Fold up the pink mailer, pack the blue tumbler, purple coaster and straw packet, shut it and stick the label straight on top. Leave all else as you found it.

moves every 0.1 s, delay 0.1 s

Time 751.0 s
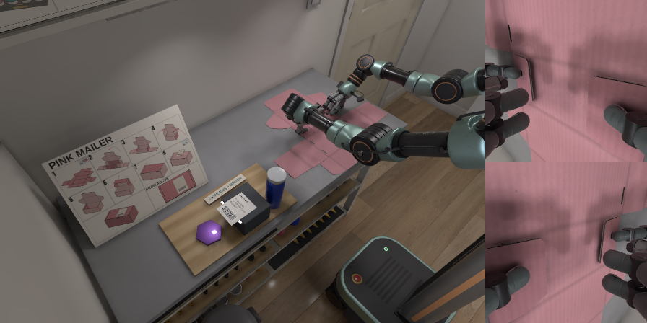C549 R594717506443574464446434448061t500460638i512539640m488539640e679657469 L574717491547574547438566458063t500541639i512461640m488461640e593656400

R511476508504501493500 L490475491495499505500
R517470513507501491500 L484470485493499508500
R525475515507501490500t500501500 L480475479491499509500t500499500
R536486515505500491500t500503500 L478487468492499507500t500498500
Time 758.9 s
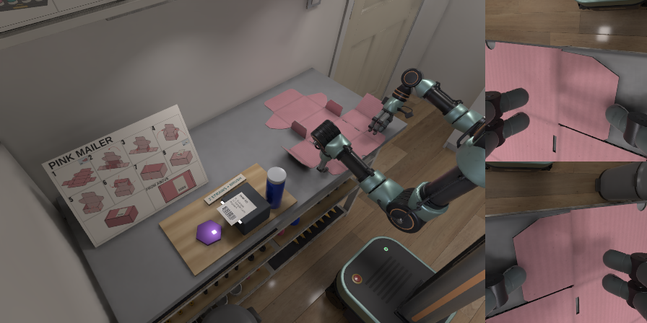C549 R638720481463588470431452445065t500457639i512539640m488539640e710681438 L587720441538588530432548445065t500543639i512461640m488461640e615680362

R499490498497500504500t500504500 L502490500503500497500t500495500
R498486497497500504500t500506500 L503486501503500496500
R497484495497500504500t500507499 L505485502504500496500t500493499
R494483494496500505500t500508499 L507483505504500496500t500492499
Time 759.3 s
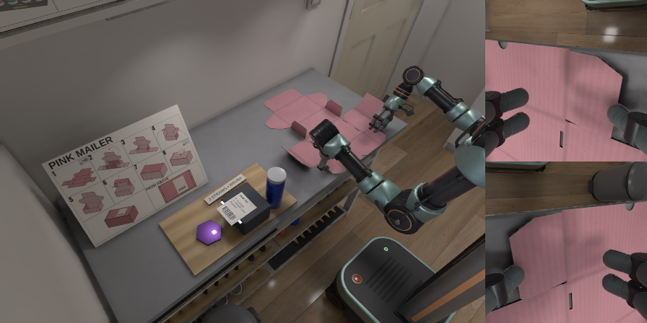C549 R638717481460586468433448447066t500455640i512539640m488539640e711681440 L588717441541585532433552446067t500545640i512461640m488461640e613680361

R492484492496500506500t500510498 L509484506504500495500t500490498
R489486490495500506500t500512498 L512485509505500494500t500489498
R486488488495500506500t500513498 L514488510505500493500t500488498
R484492486494500507500t500514498 L517492513505501493500t500487499
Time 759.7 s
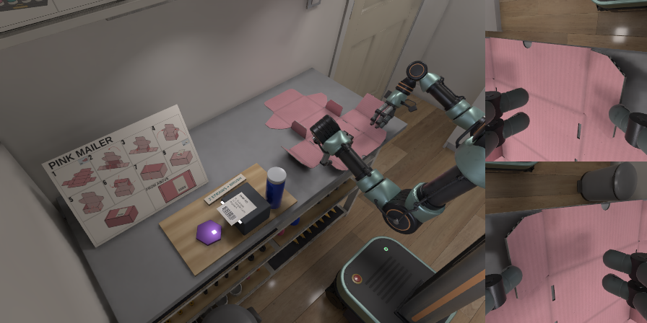C549 R636710480455582465436443449068t500454639i512539640m488539640e711680441 L590710443544582536436557448067t500545639i512461640m488461640e612680361

R482498485494499507500t500512499 L518498514505501493500
R484502486495499506500t500504501 L516502512505500494500
R486503488496500504500t500497503 L514502511504500495500t500504503
R487504488497500504500t500493504 L514504510503500496500t500508503
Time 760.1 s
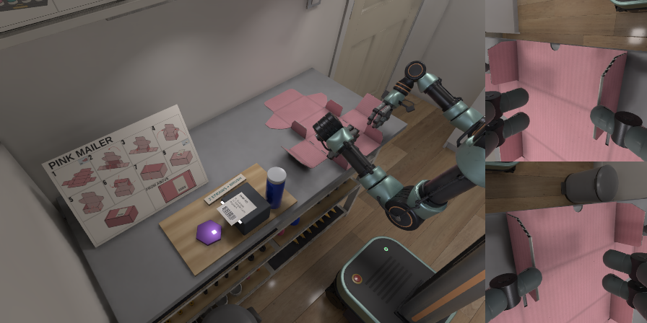C549 R630707475450577460440436452050t500472635i512539640m488539640e708680438 L596707447550577540440564452050t500528636i512461640m488461640e615680364

R488506489497500504500t500491504 L513506510503500496500t500510503
R490510491496500505500t500490503 L511510508504500495500t500511503
R493513493494500506500t500490502 L509512506505500494500t500510502
R497513495494500508500t500493501 L505512502506500493500t500507501
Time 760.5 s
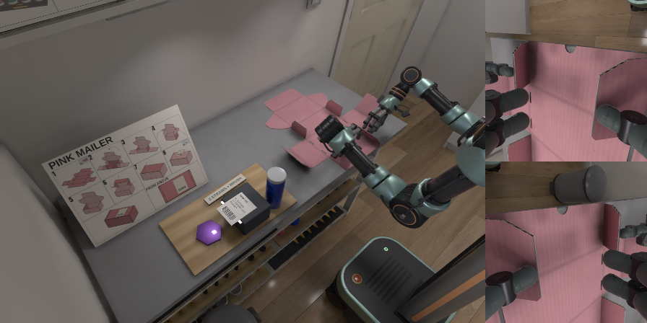C549 R625709471446572457444431455056t500465639i512539640m488539640e706681435 L601709452555572543444570455058t500536639i512461640m488461640e619680366

R500512498494500508500t500494500 L502512500506500493500t500506501
R501511499t500495500 L500511499504499495500
R500508500 L500509499502499498500t500503500
R500505500
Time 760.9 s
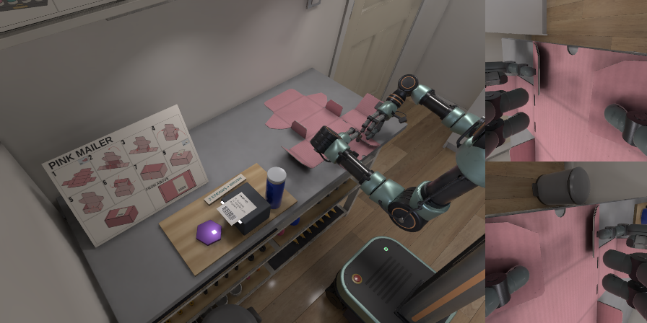C549 R624714470440563451451423460062t500459639i512539640m488539640e709681436 L602714453561563548451577460064t500542640i512461640m488461640e617681363

R501502500 L500502499
Lt500502500
R502498500 L500498499
R505487503502500497500 L496486496497500503500t500502500
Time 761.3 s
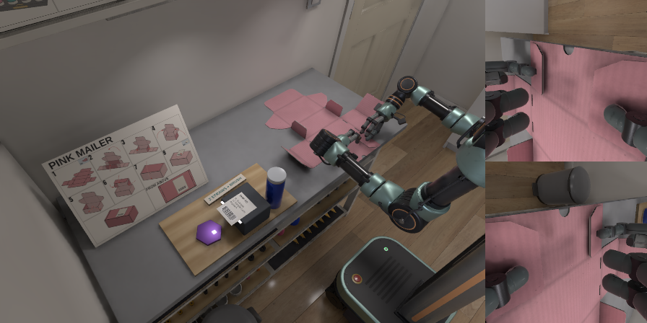C549 R624716470440563451451423460062t500459639i512539640m488539640e709681436 L602716452561563549451578461063t500541639i512461640m488461640e617681362

R510475507505500494500 L491474492495500506500t500501500
R517470513508500491500t500499500 L484470486493500509500
R522474517509500490500t500501500 L479475481492500511500t500499500
R523480518509500489500t500503500 L478481481491500512500t500498500
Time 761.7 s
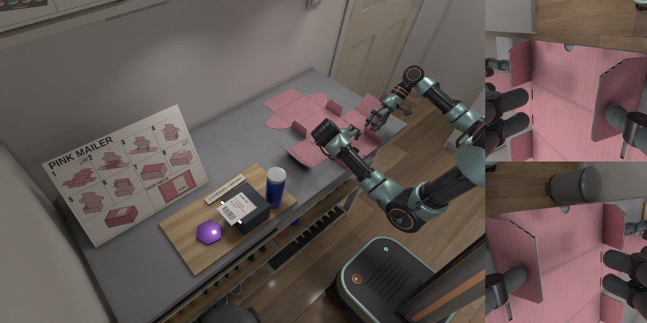C549 R629707474446572457444431455065t500457639i512539640m488539640e710681438 L597707448554572544444570455065t500542639i512461640m488461640e615681362

R521486516509500489500 L480486484491500511500
R513492509506500492500 L488492490493500507500
hold
L501499499
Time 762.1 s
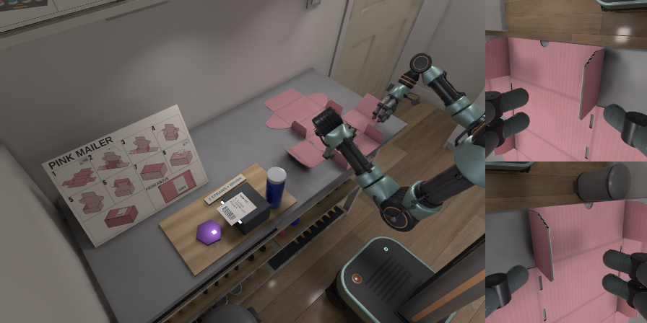C549 R636702480456583465435444449062t500459639i512539640m488539640e710680442 L590703443544582536436557448063t500541639i512461640m488461640e611680363

hold
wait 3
L501500500
hold
hold
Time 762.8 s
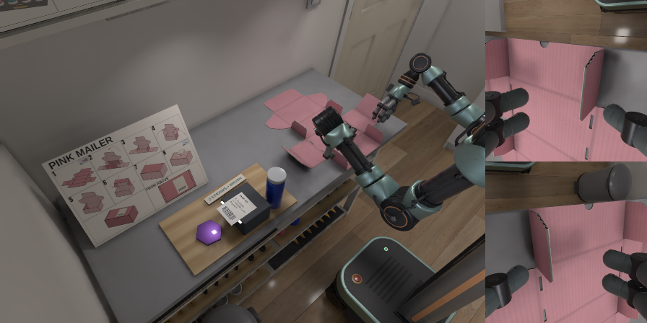C549 R636703479456583465435444448062t500459639i512539640m488539640e710680442 L590703443544582535436557448063t500541639i512461640m488461640e611680363

hold
R483500503497500504500t500505495i500492491m500492491 L506506497498501501500t500495495i500509491m500509491
R465500507494500507500t500512490i500488491m500488491 L510513495495501502500t500488491i500512491m500512491
R456500509493500509500t500511491i500489492m500489492 L512516494494501502500t500489491i500511492m500511492
R457500509493500509500i500491497m500491497 L510515495494500502500i500509497m500509497
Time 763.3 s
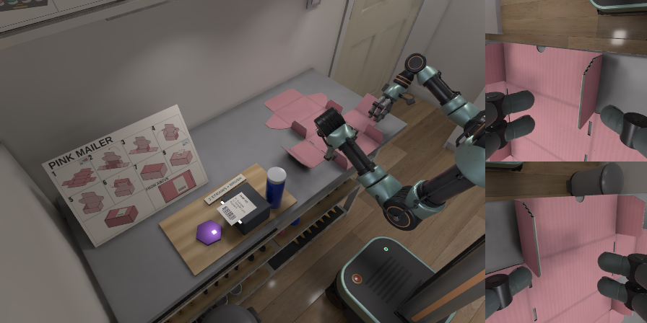C549 R629703481452579461438438451049t500465635i512531633m488531633e705679444 L592705442544584532435554447049t500535635i512469633m488469633e614680364

R457500507493501509500t500503498 L509515496496500502500t500497498
R457502505494501509500t500502500i500495500m500495500 L507514497497500501500t500498500i500505500m500505500
R459509498496501507500t500503500i500495500m500495500 L504514497498500501500t500497500i500504500m500504500
R464516491497500505500t500504500i500495500m500495500 L502512498t500496500
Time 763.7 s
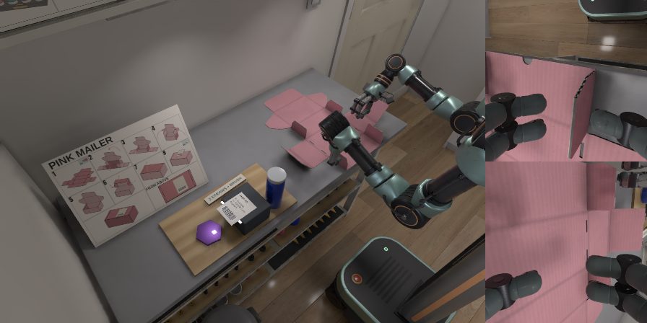C549 R610703484443568454447427458033t500472629i512523630m488523630e694675450 L595712441542587527434549444033t500528629i512477630m488477630e620681365

R473523486498499503500i500501500m500501500 L501511499t500496500i500500499m500500499
R482526486500498501500t500506499i500499499m500499499 L501509499t500494499i500501499m500501499
R490527490500500500500t500503500i500499500m500499500 L501508499t500499500i500501500m500501500
R495525495500502499500t500500501i500499500m500499500 L501506499t500498499i500503500m500503500
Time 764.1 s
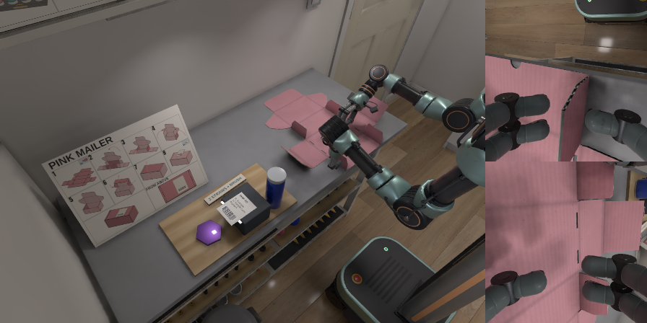C549 R597713479441564450451423459025t500478629i512520630m488520630e686671449 L596717440541587526433548443025t500522629i512480630m488480630e622681364

R500522498t500503499i500496499m500496499 L501505499t500500501i500500501m500500501
R501516500501501500500t500502500i500499500m500499500 L500503500t500498500i500501500m500501500
R502514499t500501500i500498500m500498500 L500502500t500500501i500499501m500499501
R500513498t500497503i500501501m500501501
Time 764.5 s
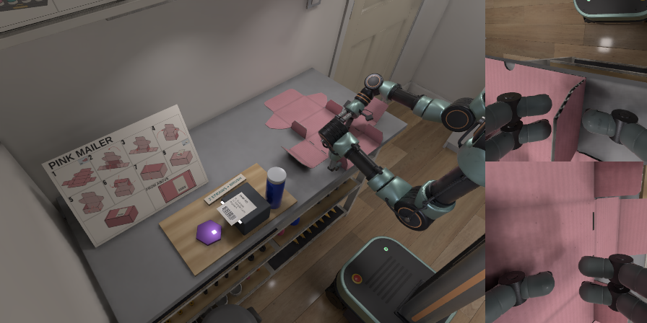C549 R597720479440564452449424460016t500484626i512517630m488517630e686671450 L596719440541587526433548443023t500521629i512481630m488481630e622681364

Rt500494505 L499501500i500499500m500499500
R499510497499500501500t500491506
Rt500489507
Rt500487507
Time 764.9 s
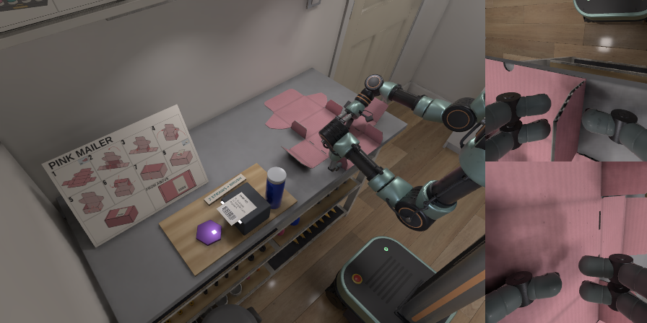C549 R597721479441566454448425459013t500488625i512518631m488518631e686671450 L596720440541587526433548443024t500521630i512480631m488480631e621681364

Rt500486508
Rt500485508
Rt500484507 L498500501
Rt500483507 L497501502
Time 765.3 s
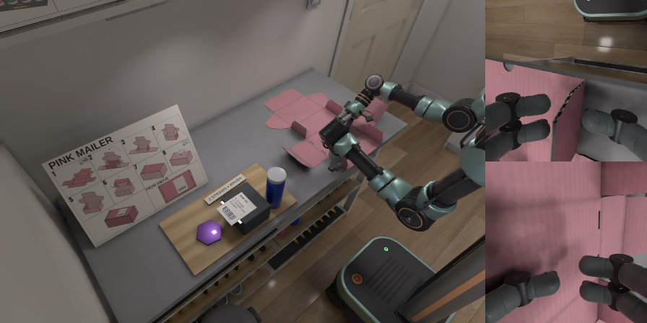C549 R597721479441566454448425459015t500486628i512518631m488518631e685671449 L596720440541587526433548443024t500521630i512480630m488480630e621681364

Rt500483506
Rt500483506
Rt500482506
hold
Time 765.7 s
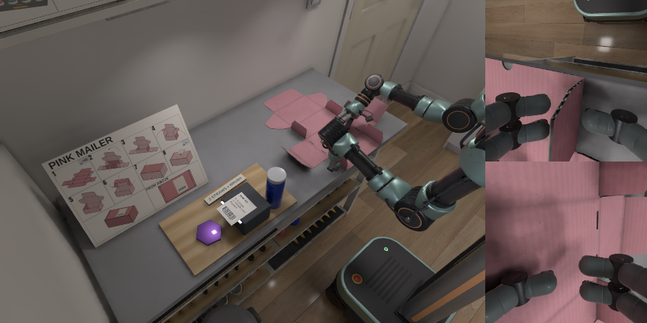C549 R597720479441566454448425459017t500484628i512518631m488518631e685671449 L596720440541587526433548443024t500521630i512480630m488480630e621681364

Rt500482506 Lt500495500i500505500m500505500
Rt500482506 L499502501
Lt500495500i500505500m500505500
Rt500482506 L500502502t500497500i500505500m500505500
Lt500497500i500505500m500505500
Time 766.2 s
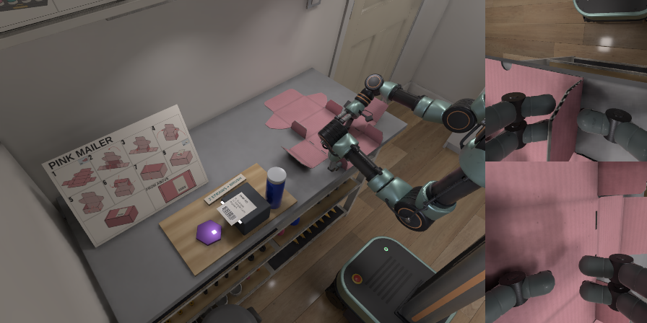C549 R596720479441566454448425459019t500482628i512518631m488518631e685671449 L596720440541587526433548443014t500516630i512485630m488485630e621681364

Lt500497500i500505500m500505500
Rt500483506 Lt500496500i500505500m500505500
Lt500496500i500505500m500505500
Rt500483505 Lt500496500i500505500m500505500
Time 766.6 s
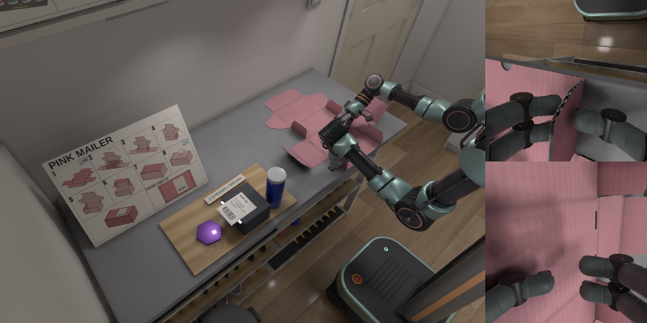C549 R596720479440566454448425459019t500482628i512518631m488518631e685671449 L596720440541587526433548443005t500513630i512491631m488491631e621681364

Rt500484505 Lt500500499i500501500m500501500
L498499502t500496497i500503498m500503498
L498497503t500491493i500506495m500506495
Rt500484505 L496494505500500501500t500488491i500509494m500509494
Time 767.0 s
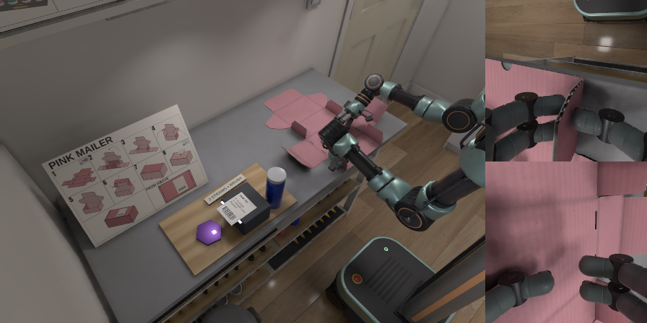C549 R596720479440566454448425459019t500482628i512518631m488518631e685671449 L596720440541587526433548443003t500512630i512493631m488492631e621681364

L494489508500500502500t500488492i500508495
Rt500485505 L492485512500500503500t500487493i500509496m500509495
L490483517t500487492i500508496
L488484520500500503500
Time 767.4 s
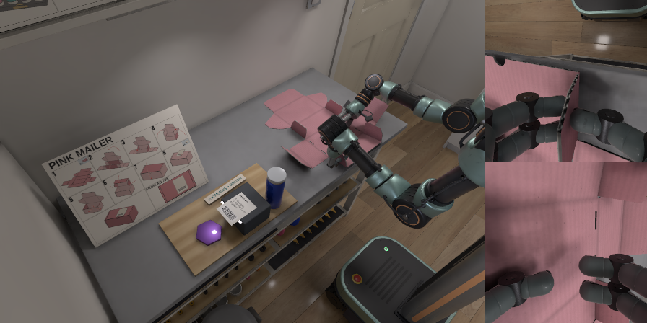C549 R596720479440566454448425459019t500482628i512518631m488518631e685671449 L593717442539589526432546443000t500511630i512494629m488494630e620680367

L485485522500500504500t500486490
L484487523500500505500
Rt500486505 L484493523500500505500
L484498524501500504500
